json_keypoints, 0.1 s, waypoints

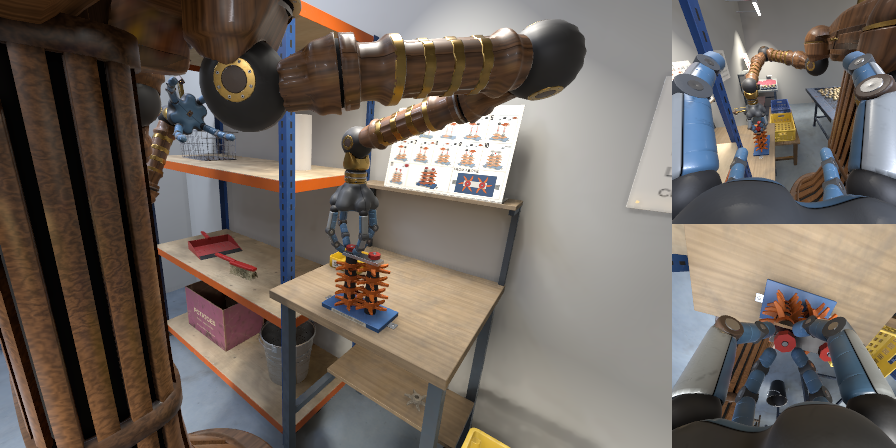R 463 -166 196, 0 0 -100, -45 -89 0, 42, tips 0 -31 179, 31 0 179, 0 31 179, -30 0 179. L 300 304 550, -6 -100 4, -74 7 67, 195, tips 0 110 179, 110 0 179, 0 -110 179, -110 0 179. Base. Camera -200 -653 495, 74 61 -28, 65 -76 4
{"right": {"points": [462.7, -165.9, 316.3, 476.8, -138.6, 196.2, 448.8, -193.8, 196.3], "thumb": [0.0, -30.8, 178.9], "index": [30.5, -0.2, 178.9], "middle": [-0.5, 30.7, 179.4], "ring": [-30.4, -0.1, 178.8]}, "left": {"points": [306.5, 423.3, 544.3, 220.6, 311.2, 622.3, 379.1, 295.9, 477.2], "thumb": [0.0, 109.7, 178.8], "index": [109.8, 0.0, 178.8], "middle": [0.0, -109.7, 178.9], "ring": [-109.8, 0.0, 178.8]}, "base": [0.0, 0.0, 0.000]}

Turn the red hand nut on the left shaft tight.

{"right": {"points": [462.7, -166.0, 316.9, 476.6, -139.3, 197.0, 448.7, -192.2, 196.9], "thumb": [0.0, -30.1, 179.1], "index": [29.5, -0.2, 178.9], "middle": [-0.5, 28.7, 178.4], "ring": [-30.3, -0.1, 178.8]}, "left": {"points": [306.3, 423.6, 543.9, 221.8, 311.4, 623.0, 378.6, 296.4, 476.1]}, "base": [0.6, 0.2, 0.000]}
